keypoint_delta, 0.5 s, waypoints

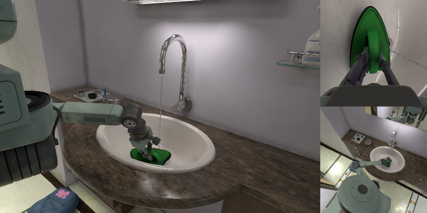R -32 504 732, 24 89 39, 45 -46 77, 21. Base. Camera 1269, 1 36 93, 100 -4 0

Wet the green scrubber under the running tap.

R499501508511489516492508484
